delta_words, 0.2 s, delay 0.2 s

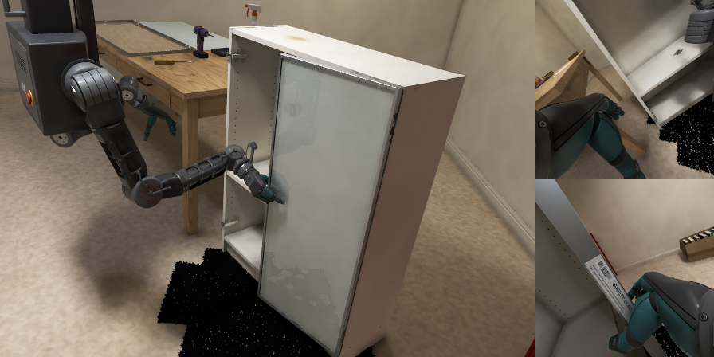R 106 747 1253, 88 48 -2, -2 0 -100, 44, tips 15 5 124, 15 84 126, 6 44 74, -10 40 66. L -369 677 1530, 0 100 0, -80 0 -60, 96, tips 15 12 123, 21 -106 124, 4 -106 125, -13 -107 122. Base. Camera 1321, 4 48 88, 100 -8 0

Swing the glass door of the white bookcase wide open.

R left 43 down 1 near 57 ccw 5 tipright 3 close 2t500503500i499504500m500499500 L right 1 near 2 B500500500
